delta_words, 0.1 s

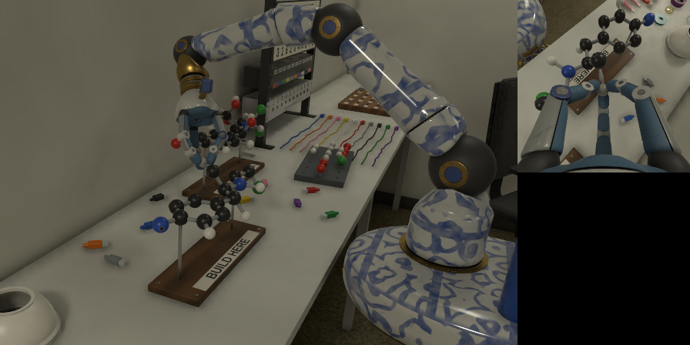R -88 352 952, 19 71 -67, -96 29 4, 13, tips 0 -15 146, 12 6 146, -13 7 146. Base. Camera 1306, 3 36 93, 100 -7 0

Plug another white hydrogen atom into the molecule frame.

R right 1 up 1 near 3 close 13t500509496i491494495m511493494 B500500500
